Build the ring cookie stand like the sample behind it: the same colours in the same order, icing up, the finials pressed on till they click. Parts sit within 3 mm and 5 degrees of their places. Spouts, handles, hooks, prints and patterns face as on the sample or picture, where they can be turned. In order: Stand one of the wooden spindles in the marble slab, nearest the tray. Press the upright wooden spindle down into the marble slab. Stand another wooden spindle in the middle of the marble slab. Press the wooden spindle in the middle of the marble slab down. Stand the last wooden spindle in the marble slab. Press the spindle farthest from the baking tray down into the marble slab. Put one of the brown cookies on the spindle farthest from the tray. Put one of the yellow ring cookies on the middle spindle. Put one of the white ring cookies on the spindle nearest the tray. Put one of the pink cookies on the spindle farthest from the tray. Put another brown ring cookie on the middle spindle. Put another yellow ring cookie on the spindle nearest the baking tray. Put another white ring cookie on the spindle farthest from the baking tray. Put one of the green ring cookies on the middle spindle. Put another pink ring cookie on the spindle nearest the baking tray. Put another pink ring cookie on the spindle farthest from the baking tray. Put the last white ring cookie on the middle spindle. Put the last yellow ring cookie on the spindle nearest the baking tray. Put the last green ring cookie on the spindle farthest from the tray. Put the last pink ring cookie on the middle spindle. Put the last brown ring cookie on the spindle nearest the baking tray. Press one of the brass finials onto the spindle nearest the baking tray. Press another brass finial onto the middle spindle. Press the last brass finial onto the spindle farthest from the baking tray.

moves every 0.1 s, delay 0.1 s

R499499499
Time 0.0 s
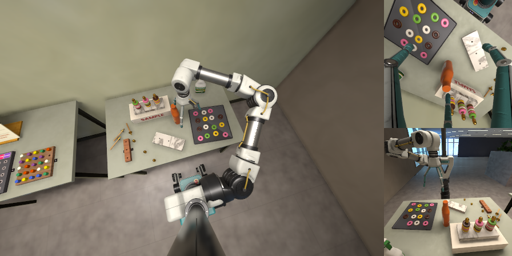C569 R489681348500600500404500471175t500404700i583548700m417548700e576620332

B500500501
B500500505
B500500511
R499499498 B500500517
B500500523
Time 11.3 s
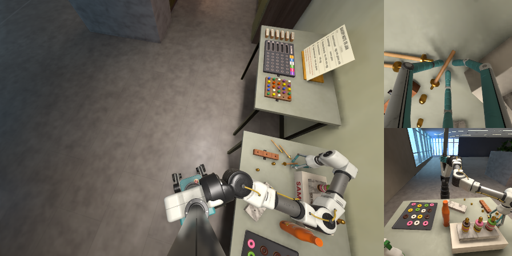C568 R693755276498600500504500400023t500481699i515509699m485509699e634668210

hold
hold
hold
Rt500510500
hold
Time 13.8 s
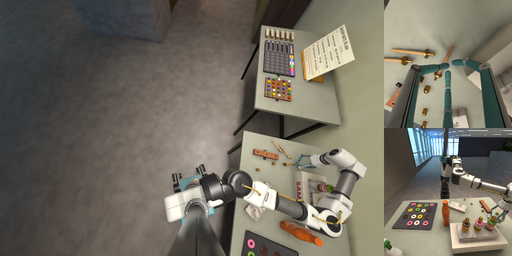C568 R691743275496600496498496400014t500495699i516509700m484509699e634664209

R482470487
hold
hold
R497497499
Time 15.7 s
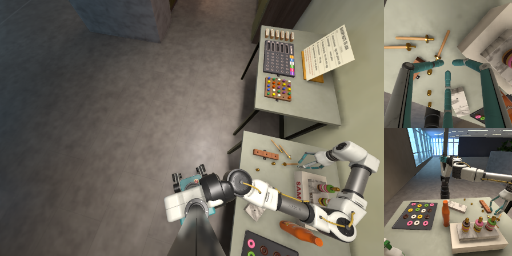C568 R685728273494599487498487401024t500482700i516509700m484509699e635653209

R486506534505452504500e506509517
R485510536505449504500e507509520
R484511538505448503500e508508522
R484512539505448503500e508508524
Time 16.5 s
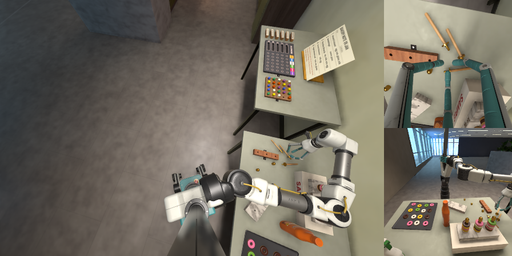C568 R677734295498600492585498448024t500482700i516509700m484509699e639656219

R483512540504448501500e506506527
R484512540503448501500e506505529
R485514537503450500500e505505527
R486516534503454500500e504507525
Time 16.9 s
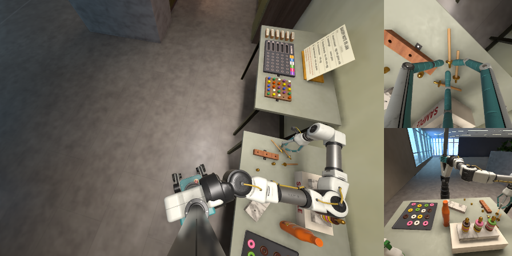C568 R672738308500600495600500500024t500482700i516509700m484509699e641657226

R489524525502464500500
R492529518502475500500
R495531509
R498529504
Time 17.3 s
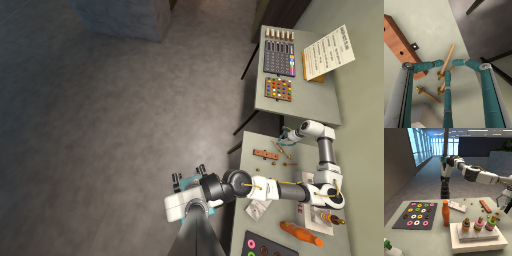C568 R669745316501600497593500537024t500482700i516509700m484509699e642659232

R499520500
hold
hold
hold
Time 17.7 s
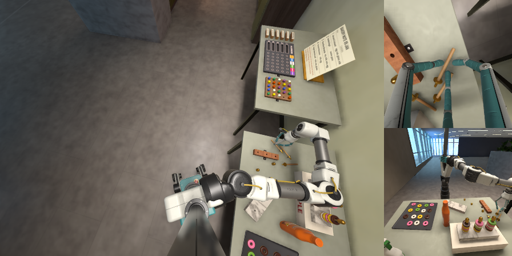C568 R669752317501600498592500540024t500482700i516509700m484509699e642660234

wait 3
R499499498
hold
hold
R500502498500499500500
R500505498
R500509498
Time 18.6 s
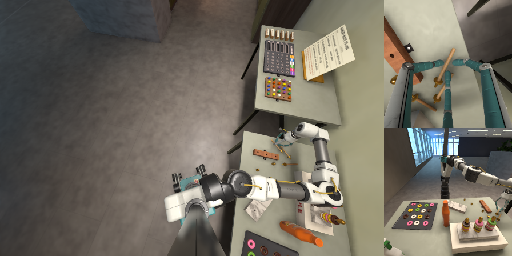C568 R669752316501600498592500540024t500482700i516509700m484509699e642660234

R499511499
R499508499e500508505
Re500506504
hold
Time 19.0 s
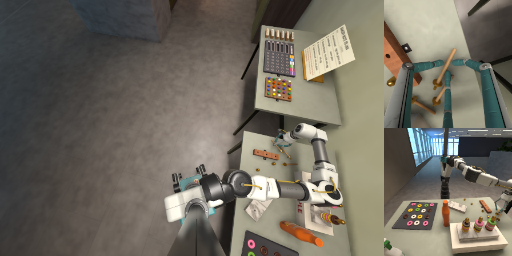C568 R670755316501600498591500540024t500482700i516509700m484509699e642660234

hold
hold
hold
Rt500511500
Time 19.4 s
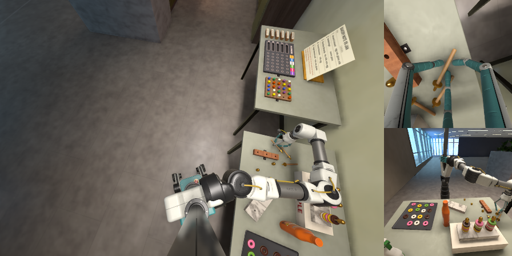C568 R669756316501600498592500540024t500482700i516509700m484509699e642661234

hold
Rt500509500
Rt500509499
Rt500511498m501499500
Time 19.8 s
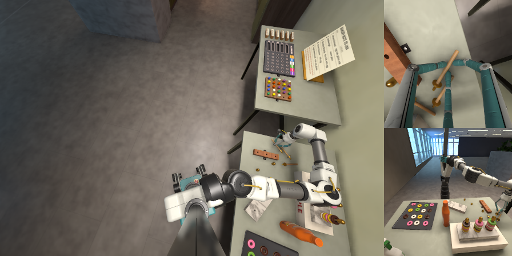C568 R669756316501600498592500540019t500491700i516510700m483510700e642661234

Rt500513497
Rt500512496
Rt500511494i499496499
Rt500507495
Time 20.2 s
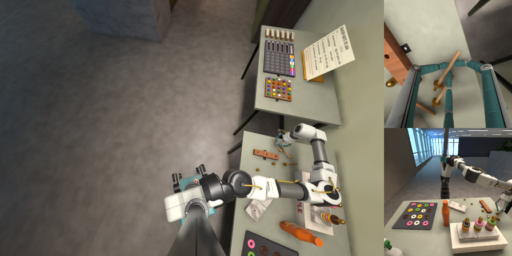C568 R669756316501600498592500540019t500495700i516514700m483514700e642661234

hold
hold
hold
R499489500
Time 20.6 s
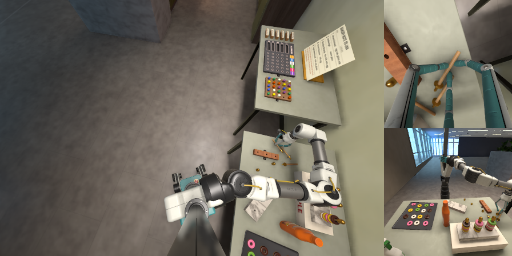C568 R670756316501600498592500540019t500496698i516514700m483514700e642661234

R499479499
R497468497500502499500
R494463492499505498500e499494491
R487465484498512493500
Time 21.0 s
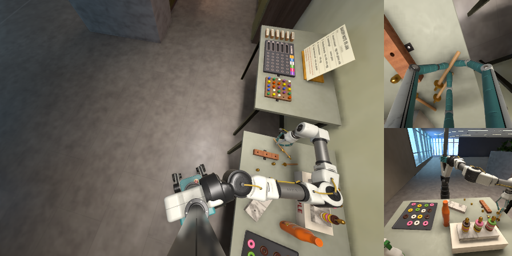C568 R669752316501600498592500540019t500496698i516514700m483514700e642660233

R481470474496519489500
R474476467495525485500
R471479461494530482500e496486478
R468482459494532481500e497487485
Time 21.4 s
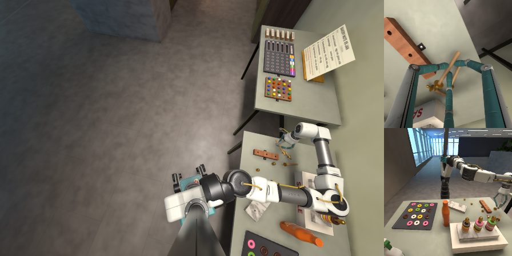C568 R665742308512599493597490522019t500496698i516514700m483514700e641656227

R468483458493533480500e498489490
R468484458493534480500
R469484458493534480500e500483503
R469485458493534480500e501473511
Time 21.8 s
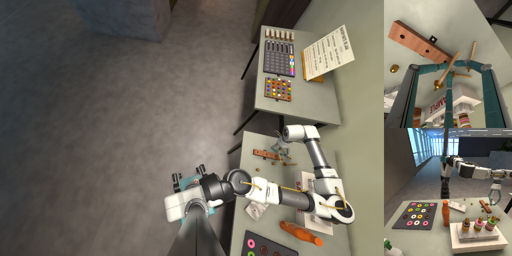C568 R656737295527594480595470490019t500496698i516514700m483514700e640653222

R469485458494534480500e501465518
R469485458493534480500e502461523
R469485459494534480500e501462527
R470486458494534480500e500464529
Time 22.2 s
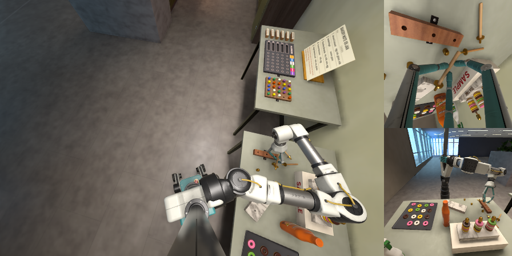C568 R648732281536585462578450462019t500496698i516514700m483514700e640643225

R470487458495533479500e498465530
R470488457497530476500e497467530
R469491456499527473500e496469532
R468493455501523469500e497474536
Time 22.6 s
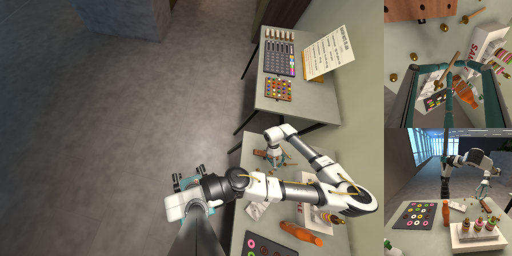C568 R639728268539575446548434443019t500496698i516514700m483514700e640632233

R467495454502520467500e497480544
R466497454503518465500e498490552
R467498454503518464500e500501557
R467498454503518464500e500513560
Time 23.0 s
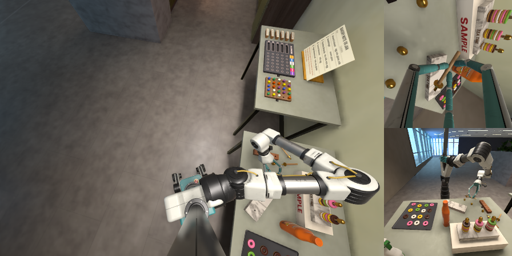C568 R631726254550560438510425435019t500496698i516514700m483514700e639625245

R468498454504518464500e500524559
R468498453504517464500e500533557
R469498453504517464500e500543548
R469498453503517464500
